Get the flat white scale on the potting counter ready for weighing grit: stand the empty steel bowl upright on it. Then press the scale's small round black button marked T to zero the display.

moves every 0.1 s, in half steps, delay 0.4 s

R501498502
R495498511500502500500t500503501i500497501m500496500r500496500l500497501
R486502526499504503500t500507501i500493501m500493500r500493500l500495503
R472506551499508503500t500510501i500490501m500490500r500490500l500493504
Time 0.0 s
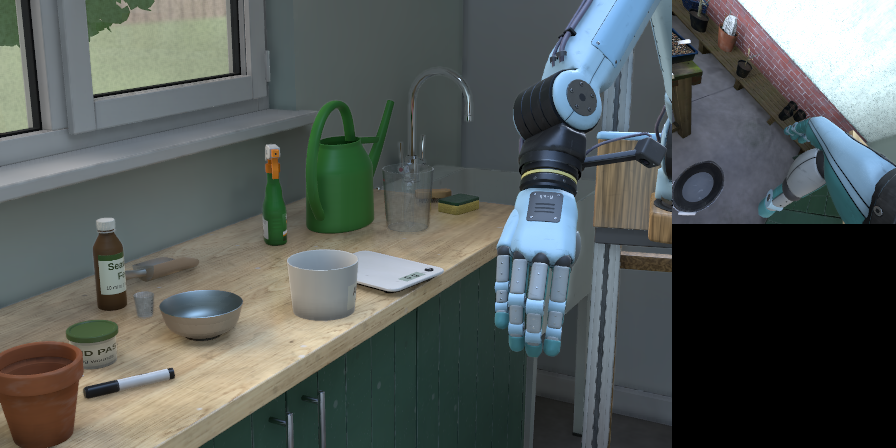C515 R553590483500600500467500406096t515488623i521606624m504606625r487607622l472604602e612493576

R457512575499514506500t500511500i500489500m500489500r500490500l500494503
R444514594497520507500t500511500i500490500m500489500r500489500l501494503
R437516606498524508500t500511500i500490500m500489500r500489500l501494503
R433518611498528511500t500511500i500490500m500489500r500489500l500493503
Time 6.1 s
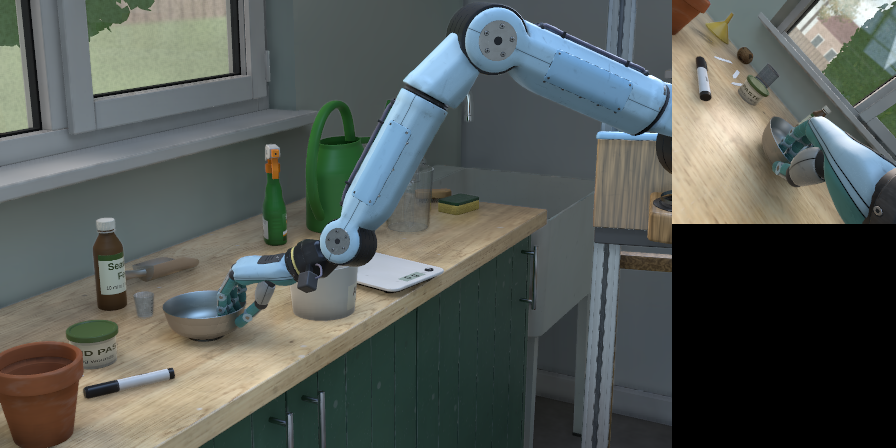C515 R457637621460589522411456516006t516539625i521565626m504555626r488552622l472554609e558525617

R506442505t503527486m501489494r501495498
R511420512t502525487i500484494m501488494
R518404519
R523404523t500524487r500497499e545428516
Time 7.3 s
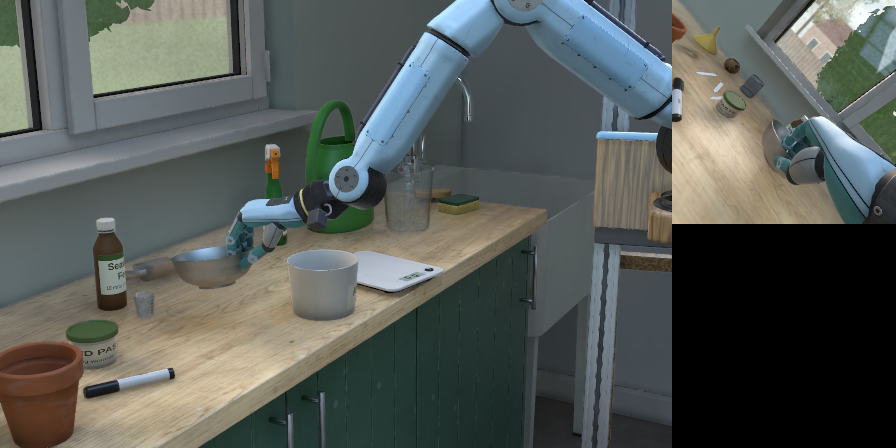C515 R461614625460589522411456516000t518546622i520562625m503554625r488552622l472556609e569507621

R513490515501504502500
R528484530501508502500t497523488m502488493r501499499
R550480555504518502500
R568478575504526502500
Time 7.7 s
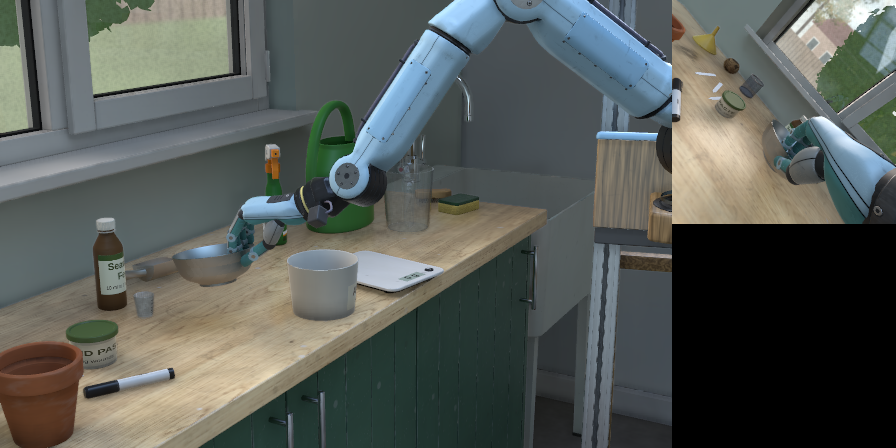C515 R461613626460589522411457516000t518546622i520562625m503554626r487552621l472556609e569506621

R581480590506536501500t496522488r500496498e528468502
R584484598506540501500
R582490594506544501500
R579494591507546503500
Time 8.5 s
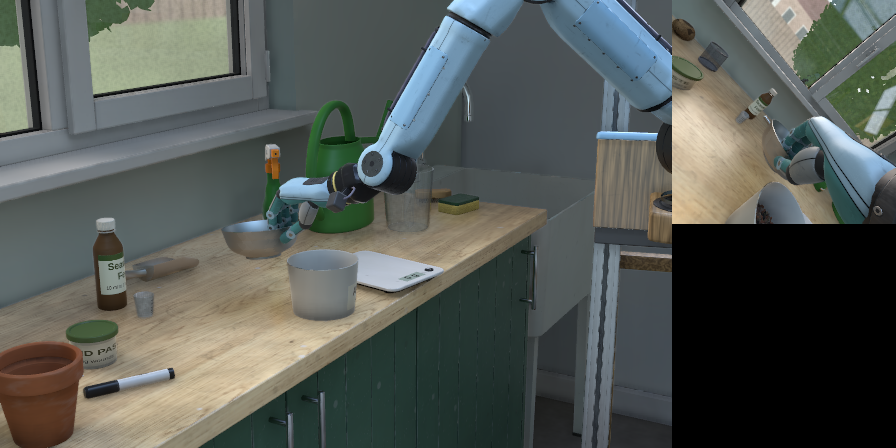C515 R479609647467588535419454537000t518545622i520562625m504554626r487552621l472556609e576499621

R579504591507546500500
R582508594506546501500t494522488
R584524598506544501500
R582540594507540503500
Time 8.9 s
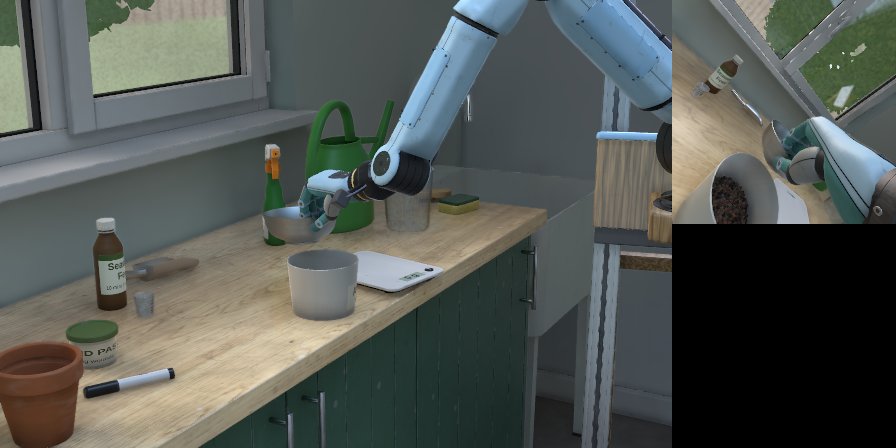C515 R492608662477585546433451556000t517545622i520561625m504554625r488552621l472556609e577498620

R571566582506530501500t493522488m501487492
R558584567504520499500
R538588542
R523578523e455560512
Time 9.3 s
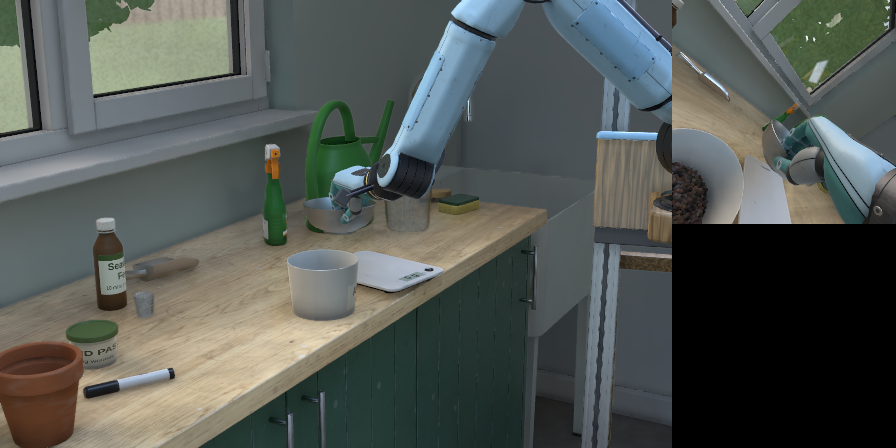C515 R506610679490584554451449570000t517545622i520561625m504554626r488552621l472556609e575499623

R510556508
R505538504
R502520499
Rt492521489
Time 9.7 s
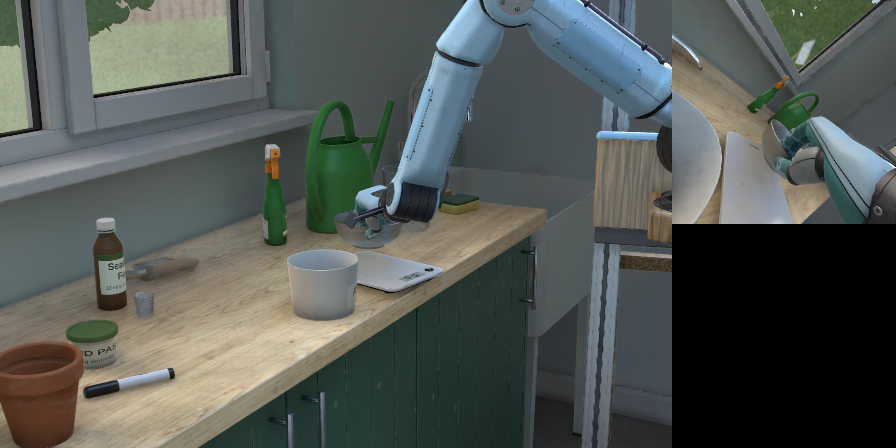C515 R516624692498582557461447575000t517545622i520561625m506554625r488552621l472556609e567509625

hold
hold
R503498501
R503500501
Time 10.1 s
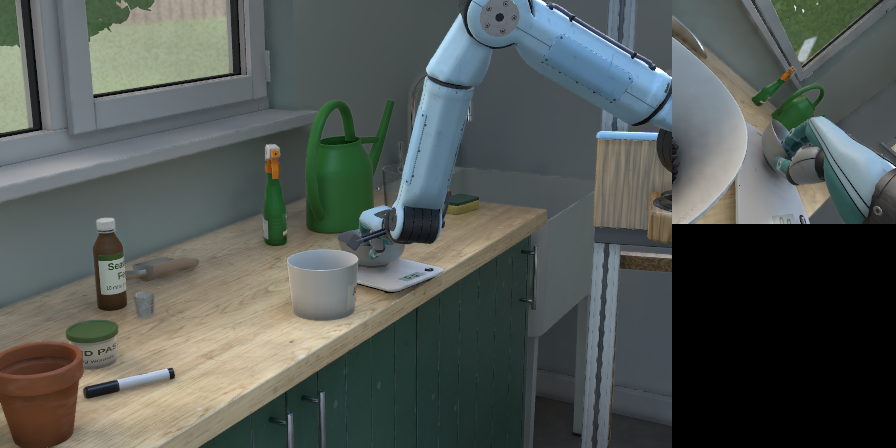C515 R518632693498582557461447575000t517545622i520561625m506554625r488552621l472556609e562515626

R503502501
hold
hold
hold
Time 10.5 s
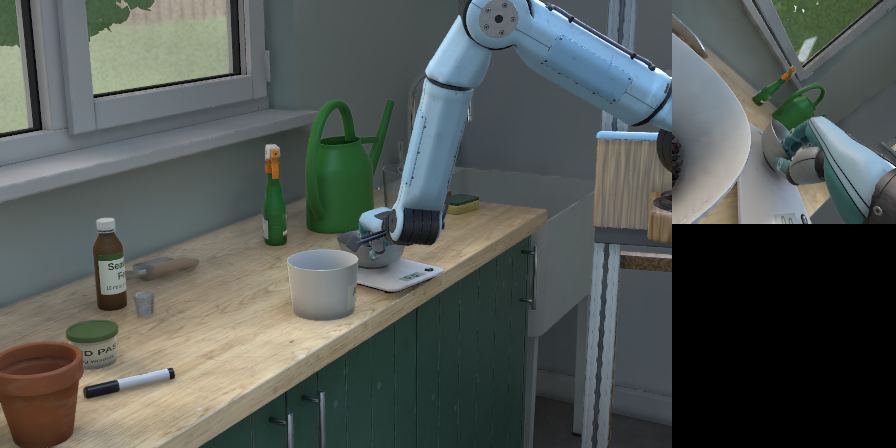C515 R517632693498582557461447575000t517545623i520561625m506554625r488552621l472556609e562515626

Rt496516493i500488496m499489494r500498499
Rt498506498i500496499m499496498r500499500
Rt500499500i500501500m500501500r500501500
Rl500501500
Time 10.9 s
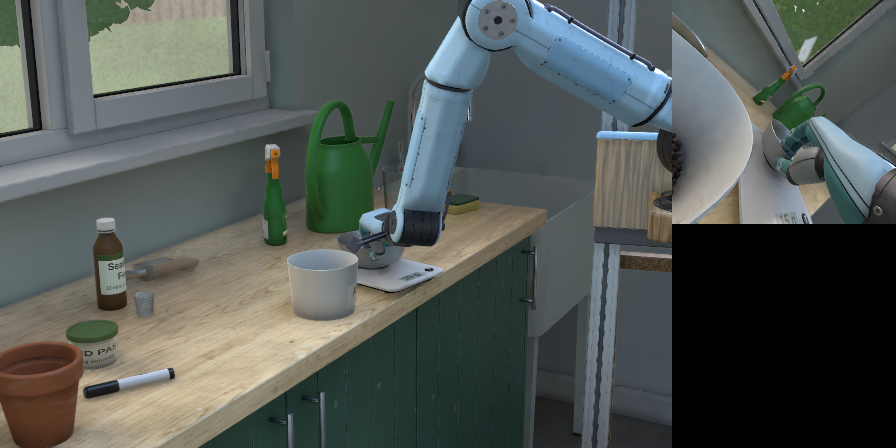C515 R517633693498582557461447575000t517545623i520561625m506554625r488552621l472556609e562516626

Ri500501500m501501500r500501500l500502500
Rt499500500r500501500
Rt499498500i500503500m501503500r500503500l500504500
Rt498490500i500507500m500509500r500508500l500507500
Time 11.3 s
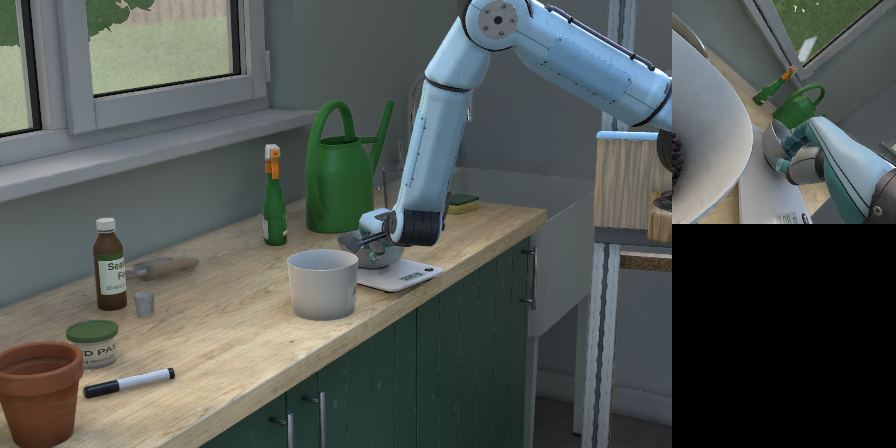C515 R517633693498582557461447575001t517543623i520562625m506555626r488553621l472556609e562516626

Rt498487501i500508500r500509500l500507500
Rt498490501i500504500m498505499r500508500l500506500
R503496501t499495501l500504500
R503484498t500495500i500502500m498503499r500506501l500505500
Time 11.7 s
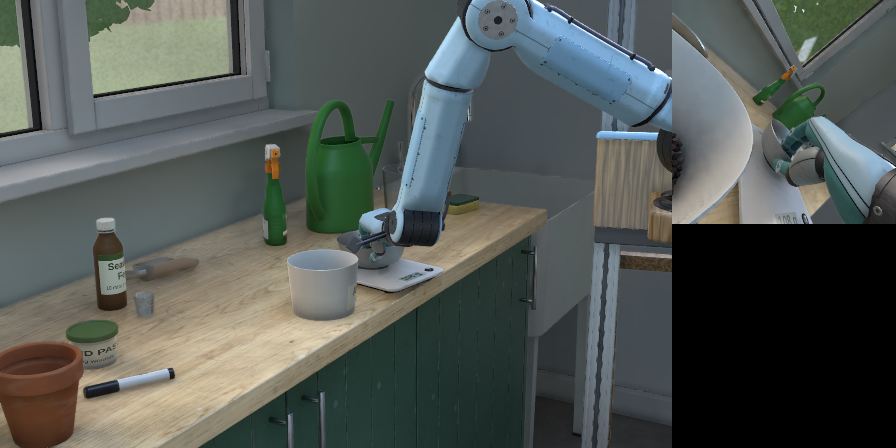C515 R517633693498582557461447575005t517541623i520564625m507557626r488555621l472559609e562516626

R507468493i500502500m499504500
R514442485498502501500t500497500i500501500
R526426485495504503500i500498500r500501500
R551436497488510508500
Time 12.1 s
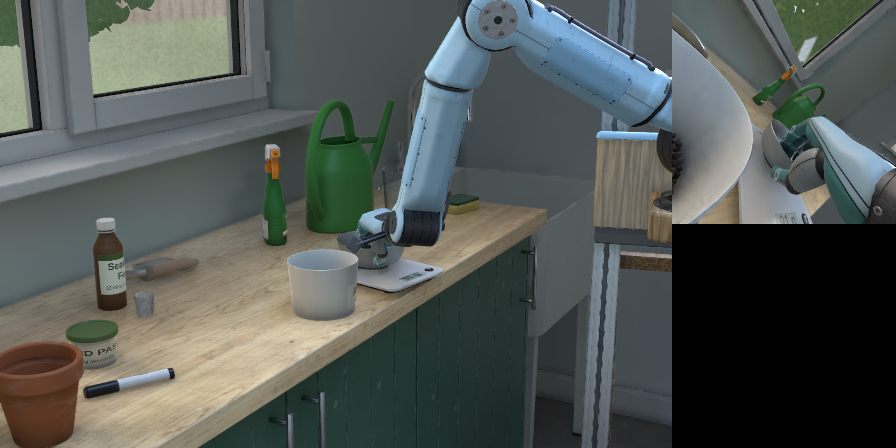C515 R518633693498582557461447575022t515530624i521570625m505564625r488564621l472566609e562516626

R572458513482518512500i500497500
R584484527476524514500i500497500
R585498532473526514500
R583506533475524513500
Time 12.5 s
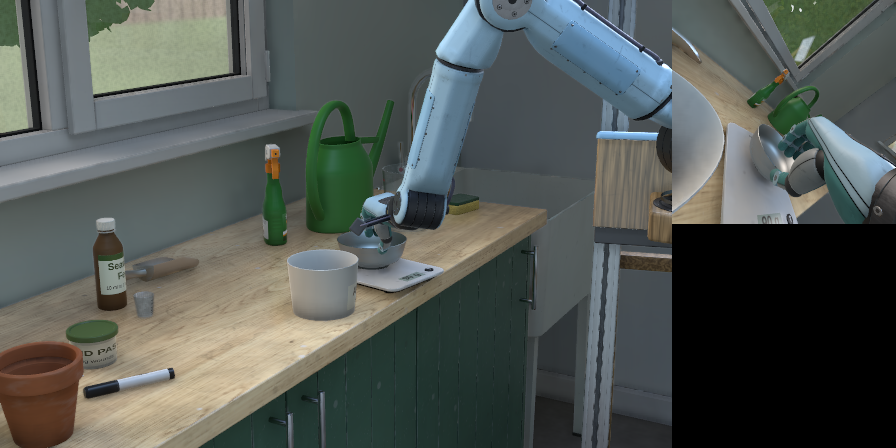C515 R520623690498583556463447577028t515526624i521571625m504568625r488568622l472569609e567509625

R583508533477524513500
R572508528482518510500e524478539
R556506522487512506500
R532502512492506503500
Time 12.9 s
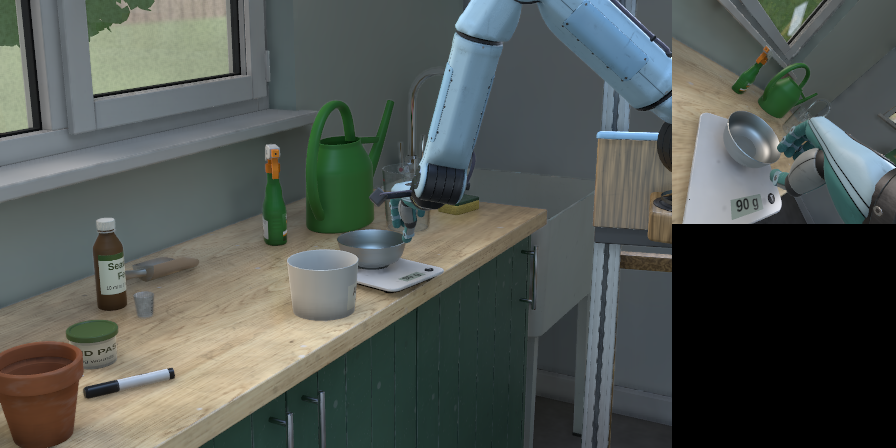C515 R534621694497590544478457587026t515526624i521568625m504568625r488568622l472569609e574499630

hold
R506498501
hold
hold
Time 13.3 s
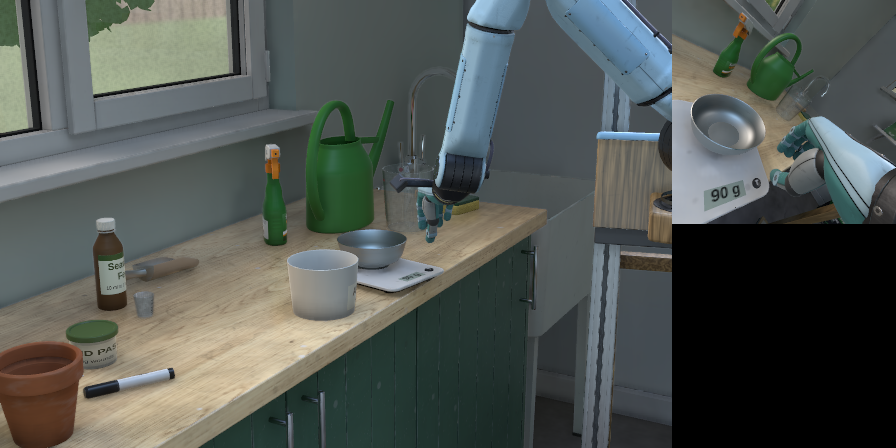C515 R545623699496594535489465593026t515526624i521567625m504568625r488568622l472569609e579495637

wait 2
Rt504502500i501504501
Rt527513498i502524501m499514504r499505501l500502500
Rt547533486i503548492m499540503r498527502l497511499
Rt547551469i504559480m500569489r496555493l492530494
Rt523559457i504552472m501564480r496566478l489543484
Rt496550460i503528482m501545475r497546478l492537482
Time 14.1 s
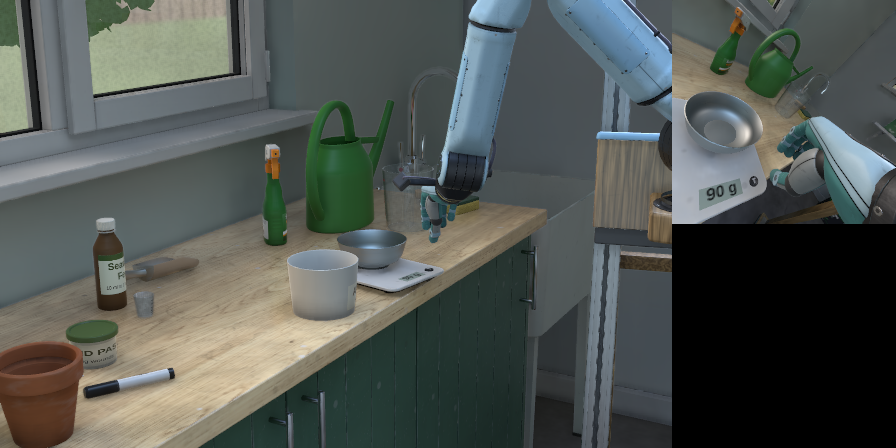C515 R546623699496594534490466594026t515527624i521568625m504568625r488568622l472569609e579494638

Ri501510492l496524482
Rt494511490i499497503m500507494r500505495
Rt497495504i493476518m499479514r500493506l499503497
Rt495479512i490445526m499431519r502455519l502480513
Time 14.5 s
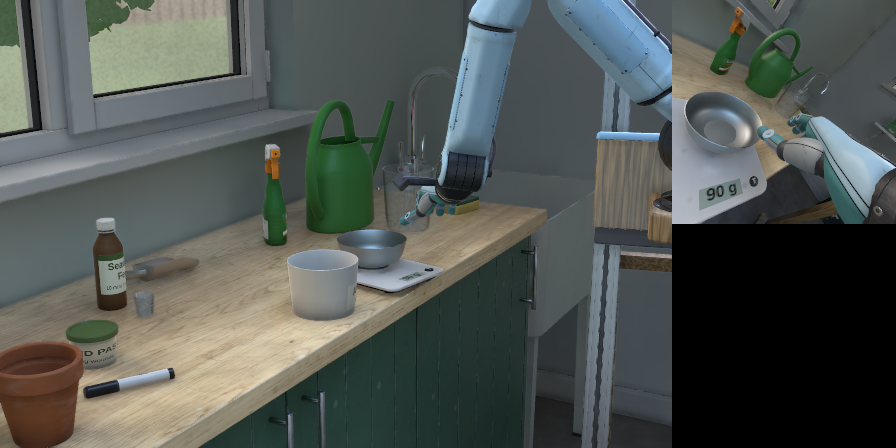C515 R546623699496594534490466594042t570574598i525629610m504632620r484619617l465597604e579494638

Rt483465513i493421519m501400487r505412500l510438512
Rt471455504i498431506m503418458r507412463l516422484
Rt470461495i501459497m502459455r506445450l513441462
Rt480475494i501487497m501491477l509477462
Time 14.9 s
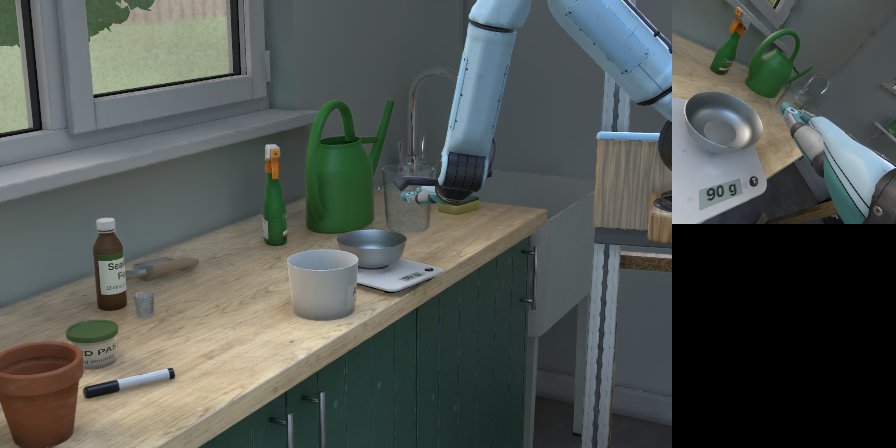C515 R546623699496594534490466594024t559601575i524633607m504648608r483639603l461621587e579494638

Rt490489498i500498499m500498493l504497481
Rt497497499i500498500m500500495r500499494l501500493
R503504501t497497498i500496499r500500495
R503518501r500501496l500500498
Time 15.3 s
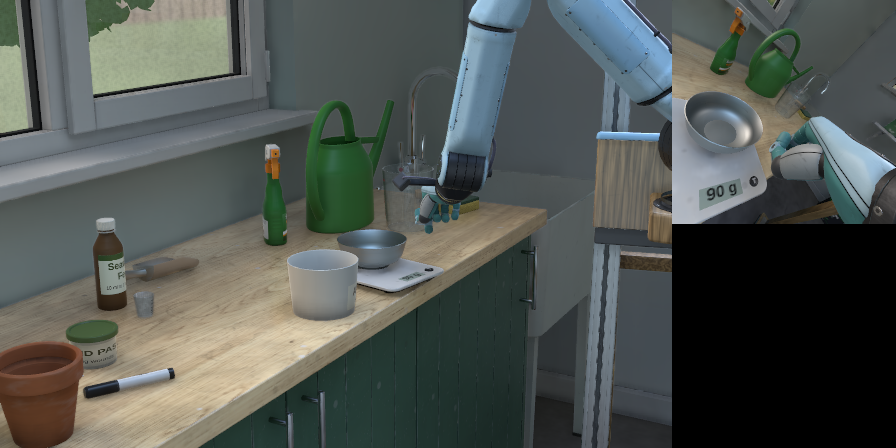C515 R546623699496594534490466594000t533557586i517552626m506545585r490542582l474542580e579494638

R503538501i500499500
R503558501
R504564499
R504558499
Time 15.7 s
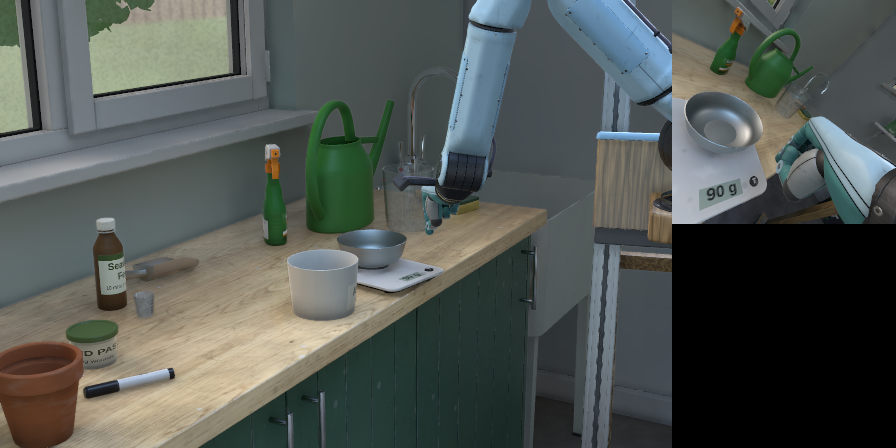C515 R546623699496594534490466594000t523546582i517549625m506544575r490539568l477539561e579494638

R504538499
R502520499
hold
hold
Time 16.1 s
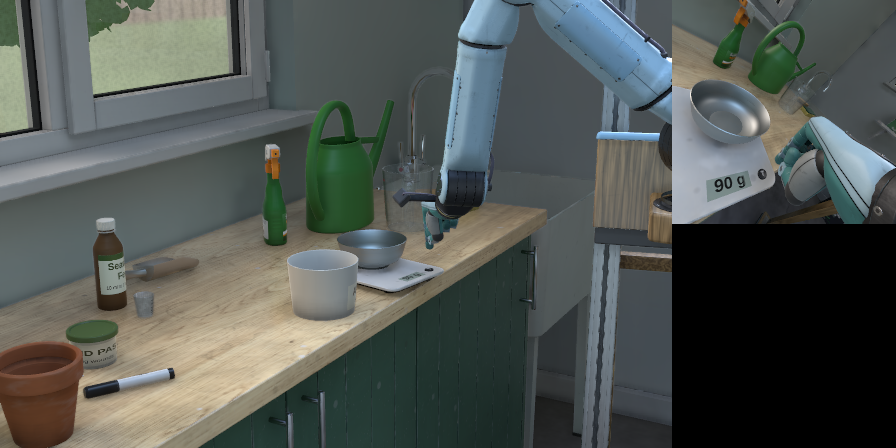C515 R546632699496594534490466593000t521544580i517548625m506544575r490540566l477539559e572501638

R503498501
hold
R503500501
R503504501
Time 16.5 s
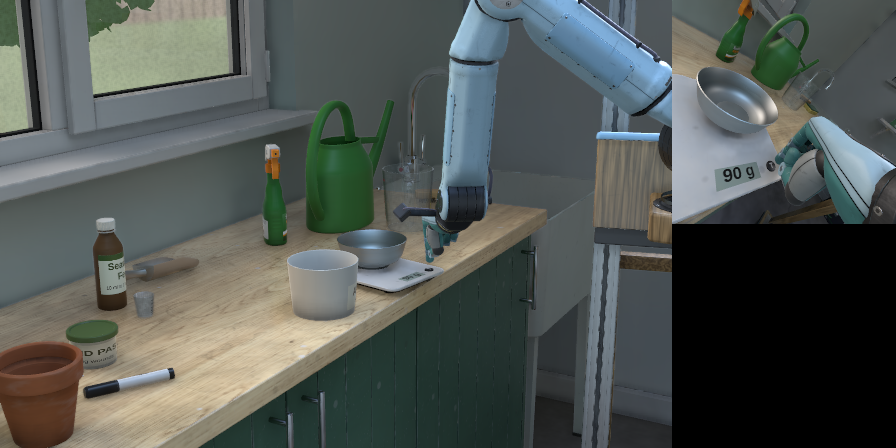C515 R546637699496594534490466593000t521544580i517548625m506544575r490540566l477539559e569506638

R503510501
R503512501
R503512501
R503510501
R502508499
R502508499
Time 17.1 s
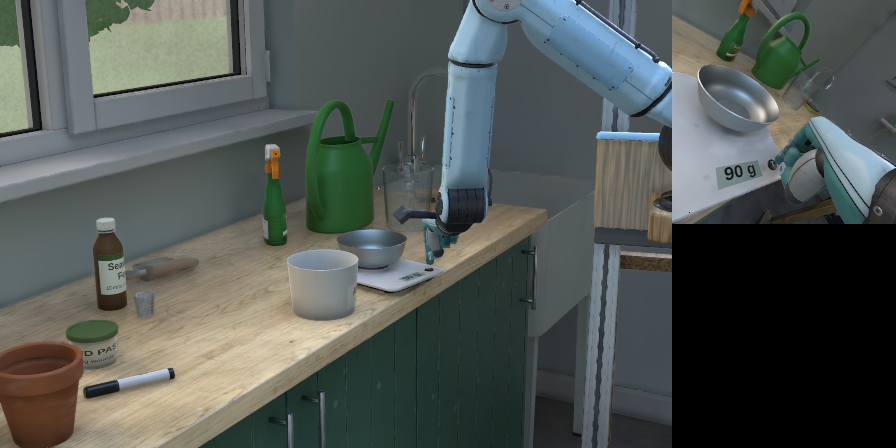C515 R546638699496594534490466594000t521544580i517548625m506544575r490540566l477539559e568507638

R502508499
R503508501
R503498501
hold
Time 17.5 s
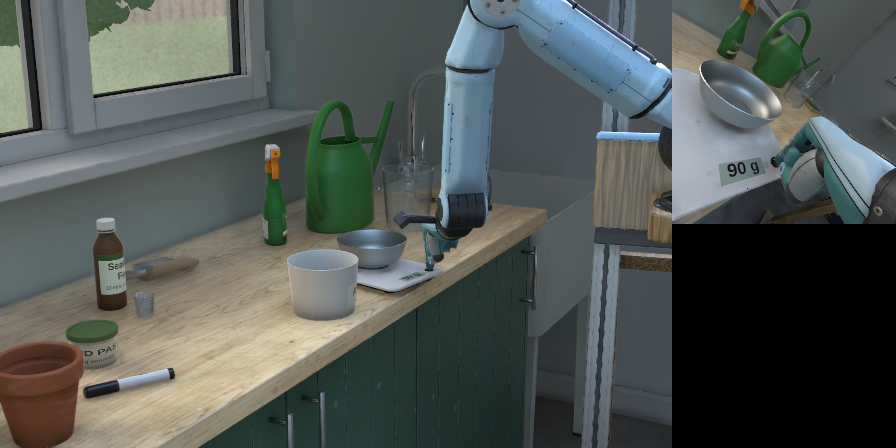C515 R546640699496594534490466594000t521544580i517548625m506544575r490540566l477539559e566509638

hold
Ri500499500
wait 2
R503480501
R503458501
R503424501
R503398501
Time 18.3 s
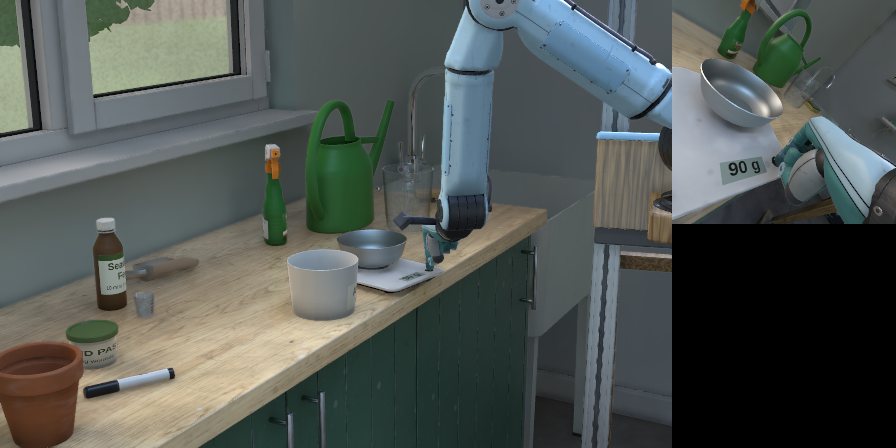C515 R546641699496594534490466593000t521544580i517548625m506544575r490540566l477539559e566509638

R502380499
R502378499
R501398502e585428500
R503424501
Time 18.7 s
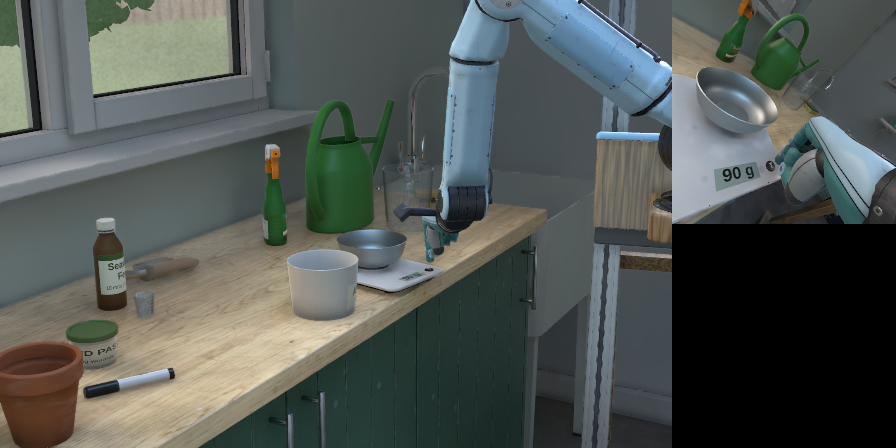C515 R546635699496594534490466593000t521544580i517548624m506544575r490540566l477539559e570504637

R503456501
hold
hold
hold
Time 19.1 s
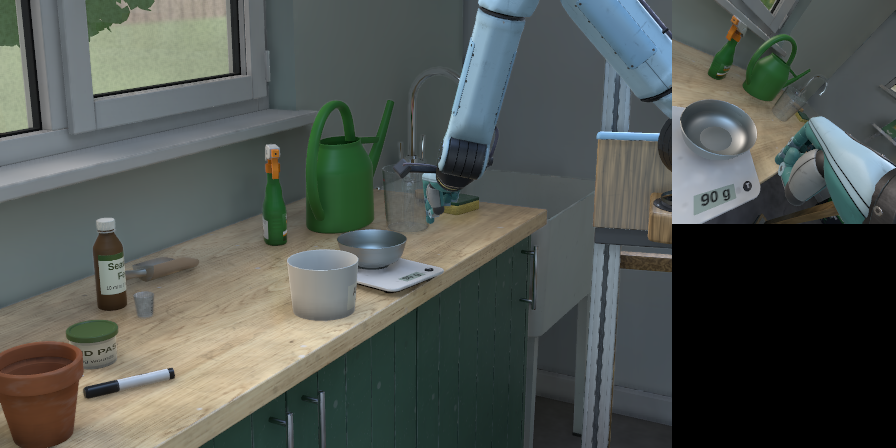C515 R546615699496594534490466594000t521544580i517548624m506544575r490540566l477539559e586488636

hold
hold
hold
R501500502
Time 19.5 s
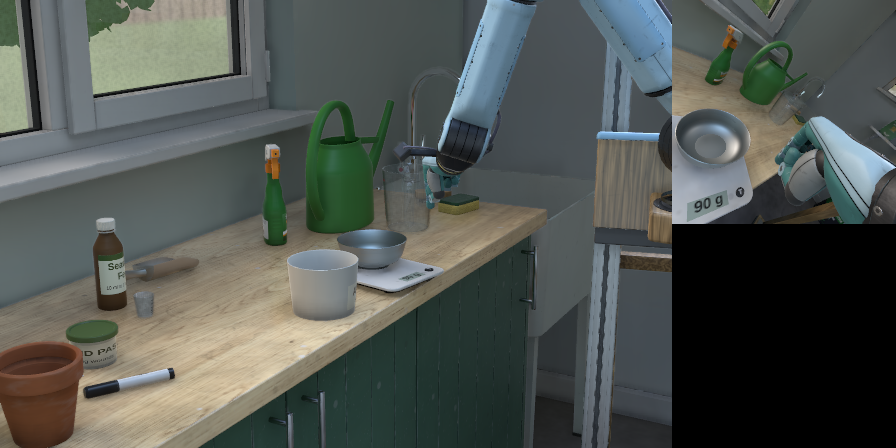C515 R546609699496594534490466594000t521544580i517548624m506544575r490540566l477539559e591485636

hold
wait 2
Ri500501500
Rt500501508i499509503m500500504r500500501
Rt498493528i499526505m499505522r500498513l501498506
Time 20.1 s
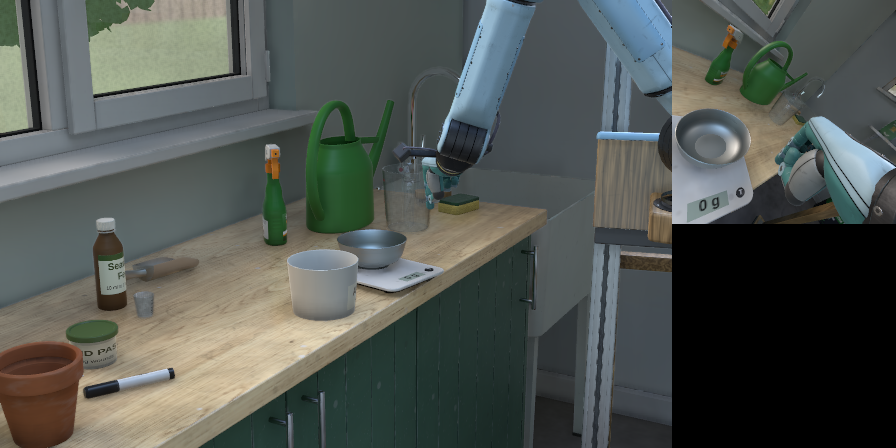C515 R546610699496594534490466594000t521544580i517548624m506544575r490540566l477539559e590485636

Rt496470542i500544502m498528543r499507537l500501527
Rt495446534i503543499m499551544r497544553l497525546
Rt496451517i502532496m501552528r498561542l493555540
Rt498472502i502518496m499535509r499553519l494564516
Rt499489498i503508498m499519501r500525502l498541499
Rm499509500r500513498l500519493
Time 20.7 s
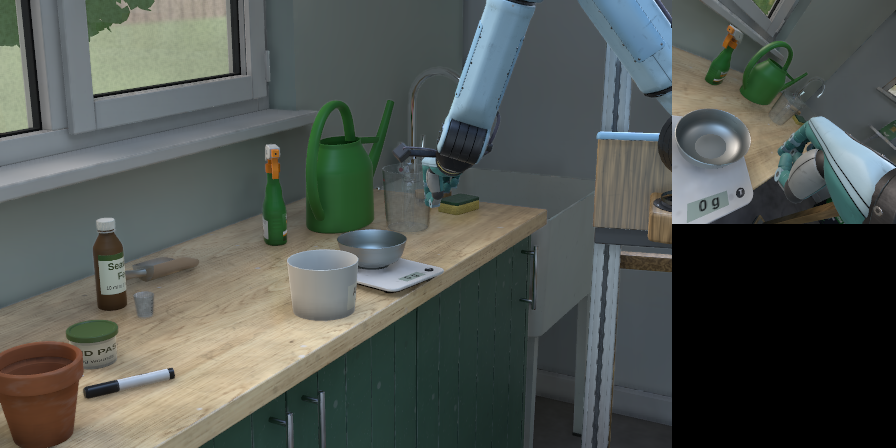C515 R546610699496594534490466594007t519538607i516571629m505548597r490538581l479536568e590485636

Rr500509499l500506497
Rr500507499
hold
hold
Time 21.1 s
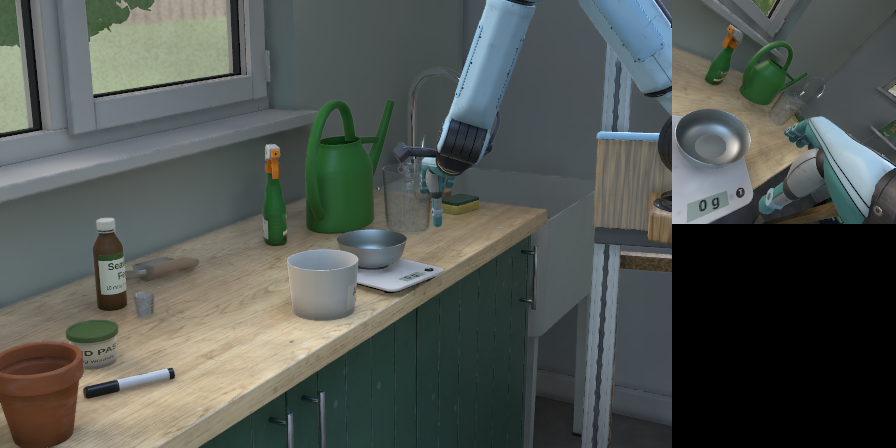C515 R546610699496594534490466594096t515491624i519605624m504601626r488598623l472598605e590485636

hold
hold
hold
hold
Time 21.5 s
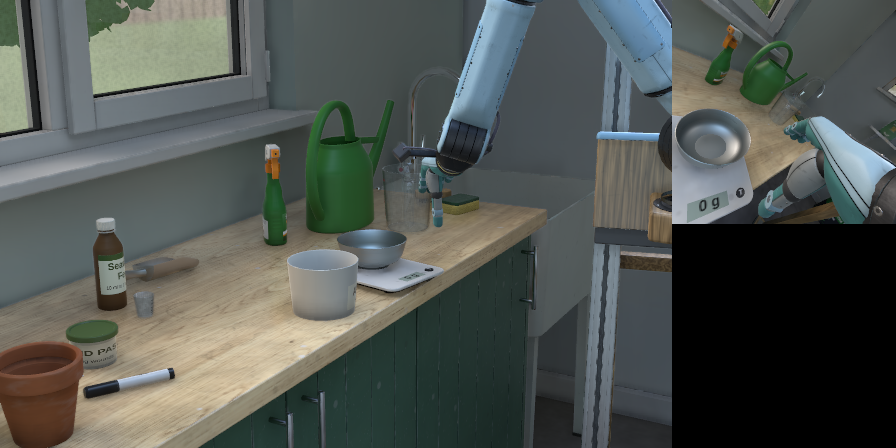C515 R546610699496594534490466594096t515488623i521606624m504606626r488607622l471604602e590485636

hold
hold
hold
hold
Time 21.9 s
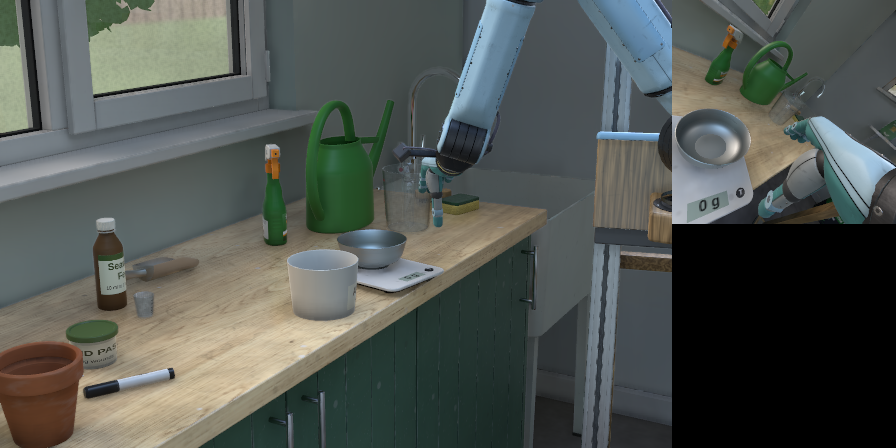C515 R546610699496594534490466594096t515488623i521606624m504606626r488607622l472604602e590485636

hold
hold
hold
hold
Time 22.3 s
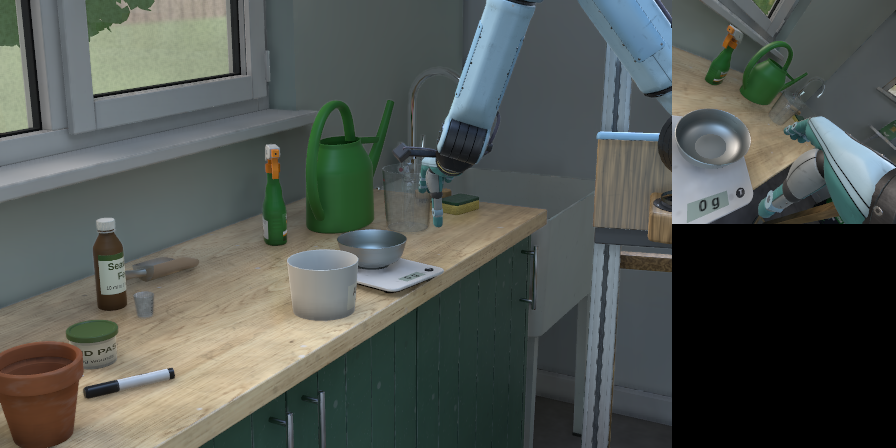C515 R546610699496594534490466594096t515488623i521606624m504606626r488607622l472604602e590485636

done
